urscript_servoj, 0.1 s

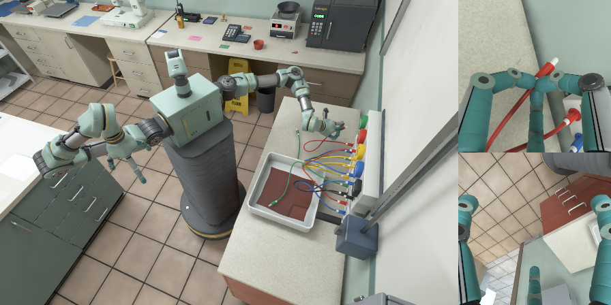R joints 164 69 -107 122 -110 163 115, 217 -344 441, 0 0 -100, 57 82 0, 142, tips 0 -82 147, 71 41 147, -71 41 147. L joints 73 72 -93 104 60 -110 -44, 485 618 114, 31 78 -54, 38 42 82, 2, tips 0 9 130, 9 -2 134, -8 -2 134. Torso joints 429. Base. Camera 852 -349 1132, -51 33 -79, 63 77 -8
servoj([2.8686, 1.1961, -1.8751, 2.1288, -1.9204, 2.8438, 2.0050]) # right
rq_move(0) # right
set_thumb([0.000, -0.082, 0.147]) # right
set_index([0.071, 0.041, 0.147]) # right
set_middle([-0.071, 0.041, 0.147]) # right
servoj([1.2766, 1.2576, -1.6290, 1.8197, 1.0531, -1.9275, -0.7738]) # left
rq_move(251) # left
set_thumb([0.000, 0.009, 0.130]) # left
set_index([0.009, -0.002, 0.134]) # left
set_middle([-0.008, -0.002, 0.134]) # left
set_torso([0.429])
set_base([0.000, 0.000, 0.0000])

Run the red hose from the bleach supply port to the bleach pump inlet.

servoj([2.8672, 1.1960, -1.8756, 2.1278, -1.9210, 2.8424, 2.0046]) # right
servoj([1.3939, 1.2311, -1.6053, 2.0280, 1.4437, -2.3800, -0.7515]) # left
rq_move(255) # left
set_thumb([0.000, 0.006, 0.128]) # left
set_index([-0.004, 0.002, 0.124]) # left
set_middle([0.006, 0.004, 0.123]) # left
set_base([0.000, 0.000, -0.0002])
